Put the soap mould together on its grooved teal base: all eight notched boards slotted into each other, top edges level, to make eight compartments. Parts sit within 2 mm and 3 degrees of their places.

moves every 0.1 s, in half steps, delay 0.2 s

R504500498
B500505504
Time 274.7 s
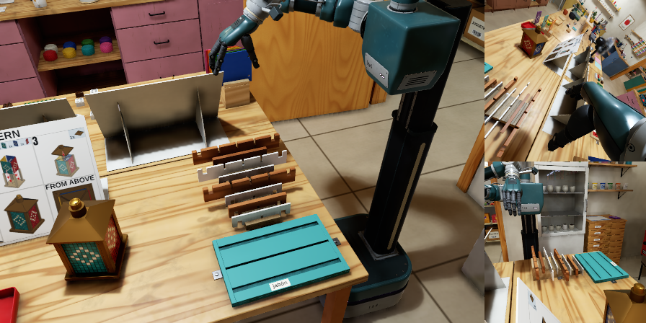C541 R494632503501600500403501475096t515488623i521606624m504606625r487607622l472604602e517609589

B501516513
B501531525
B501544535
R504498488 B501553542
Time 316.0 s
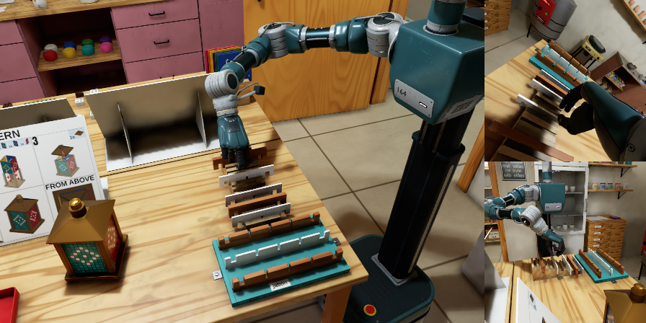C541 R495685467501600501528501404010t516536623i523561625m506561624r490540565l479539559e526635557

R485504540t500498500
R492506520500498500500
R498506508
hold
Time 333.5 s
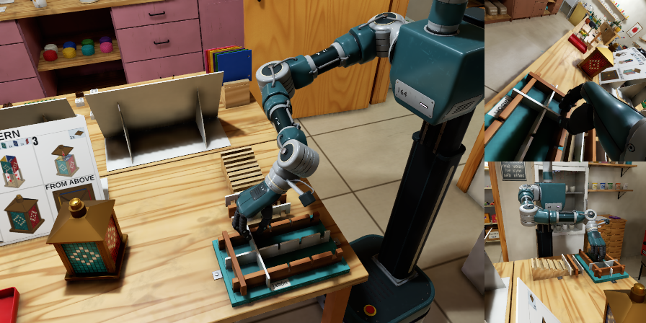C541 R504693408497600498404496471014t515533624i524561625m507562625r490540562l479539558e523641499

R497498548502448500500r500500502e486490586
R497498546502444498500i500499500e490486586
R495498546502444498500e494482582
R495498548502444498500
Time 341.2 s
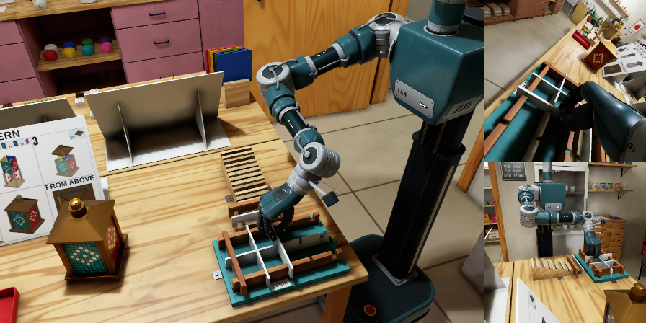C541 R518698409498600496404497473000t514539624i523554626m506555625r490543555l478542551e523642500

R502504500
R502508500498500500500e500500500
R504512500
R504512498
R502512498t501514495i498491496m500494498
R502508498t500511496i499493497m500496498
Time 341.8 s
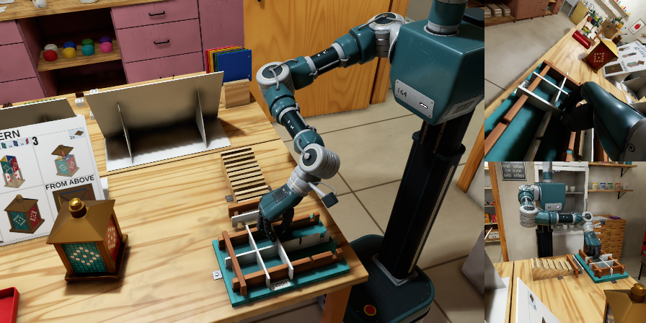C541 R518699409498600495404497473000t514539624i523554626m506555625r490543555l478542551e523642500

Rt500504499i500498499m500498499
Rt500499500i500501500m500501500
R504498500t500499500i500501500m500501500
Rt500498500i499502500m500502500
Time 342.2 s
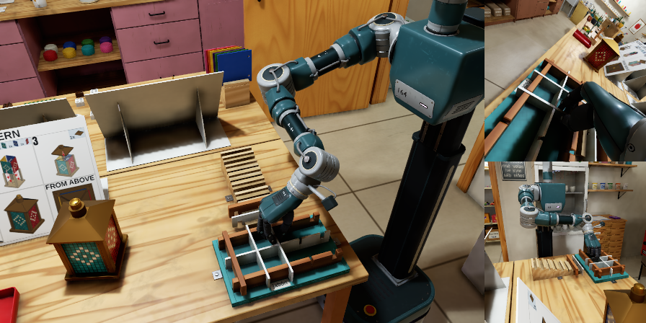C541 R518701409498600496404497473001t514539624i524554625m506555625r490543555l478542551e523644500

R502496500t500498500i500502500m500502500
R502494500t500495500i500506500m500505500r500499501l500499501
R502484500t501496500m500504500r500499502
R502472500r500498506l501498505
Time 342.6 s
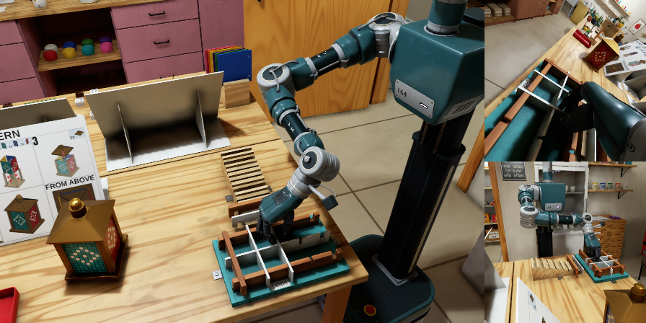C541 R518701409498600495404497473006t514536624i523557626m506557625r490543555l478542551e523643500

R500460506m500501500r500499504l501499504
R496458514500498500500t500499500r500499506
R490474524500484500500r500499505l501499503e483474540
R485490532502468500500t500498500i500501500m500501500e483480556
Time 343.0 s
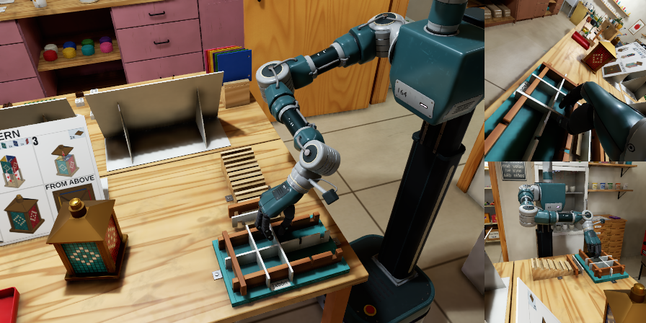C541 R517695410498600495404497473014t515533624i523562626m506561625r490541560l478540555e522641501

R483498536502454502500l501499502e485486572
R485500534502448502500m500501500r500500501l500500502e487484578
R485502534502446500500
R485502532502444500500
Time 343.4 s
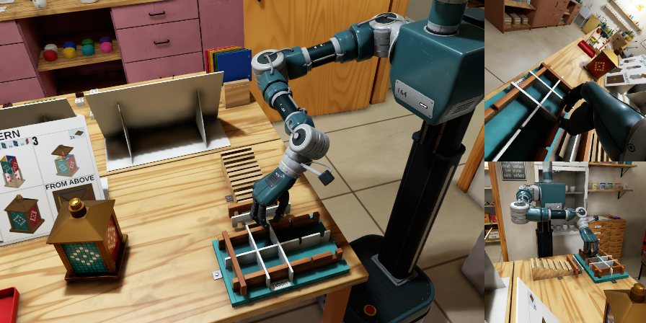C541 R514692416499600496412497453016t515531624i523563626m506562625r490540565l479538558e519637512

R485502534502444500500
R483502534502444500500
R483502534500444500500
R483502532500444500500e501476538
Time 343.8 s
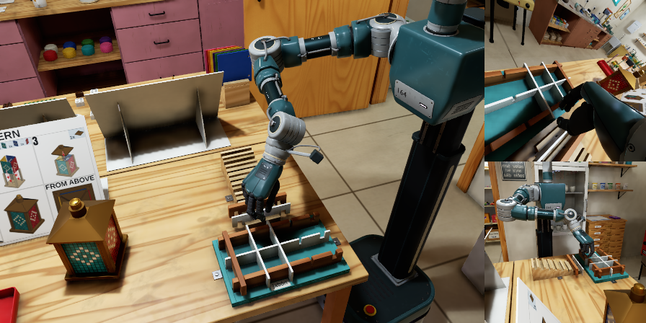C541 R511693424501600498438499421017t515531624i523563626m506563625r490540566l479539559e518633527

R483502534502446500500
R483500532502446502500
R483504534502444502500
R483504532502444502500
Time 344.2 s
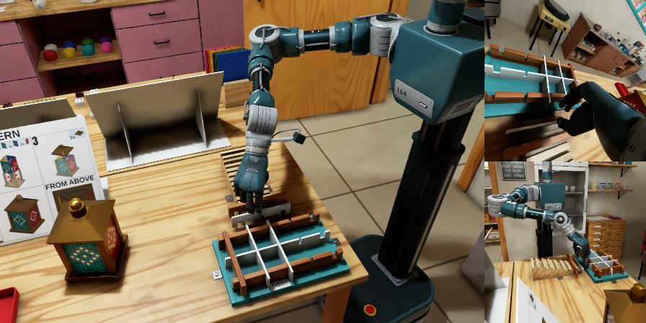C541 R506693431502600499475500403017t515531624i523563626m506563625r490540566l479539559e518629536

R487508530502450500500
R492508524502456500500
R496508514500470500500
R498506506500482500500
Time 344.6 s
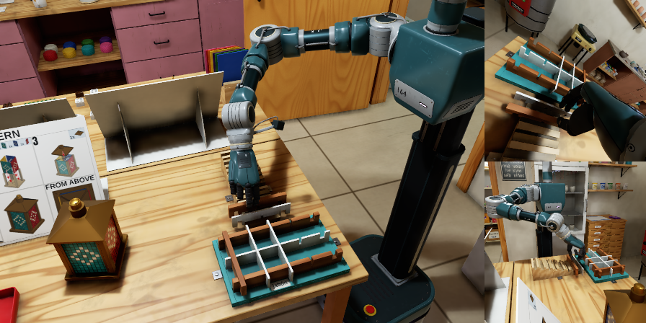C541 R503695438501600501514501401017t515531624i523563626m506563625r490540566l479539559e519631539

R502506504
hold
hold
hold
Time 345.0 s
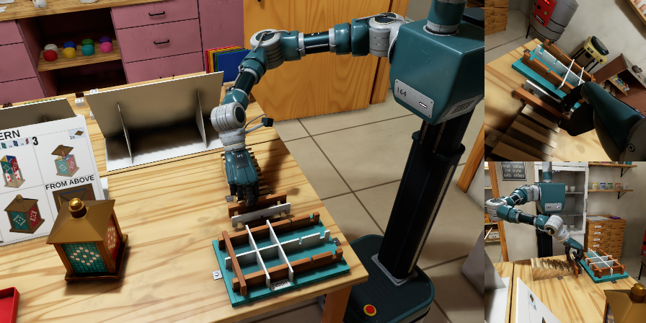C541 R502696441502600501530501405017t515531624i523563626m506563625r490540566l479539559e519633538

R502510498500498502500
R504520498
R504526500
R502524500t500502500i500496500m500498500
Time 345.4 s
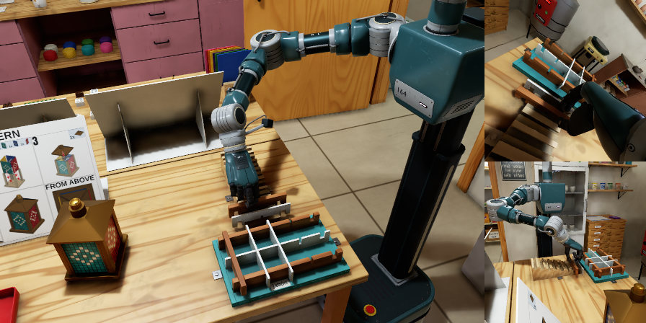C541 R502698441501600501531501405017t515531624i523563626m506563625r490540566l479539559e519634538

R502514500t500505500i500494500m500495500
R502506498i500494499
Rt500504500i500493499m500495500
R504500500t500501500i500498500m500499500
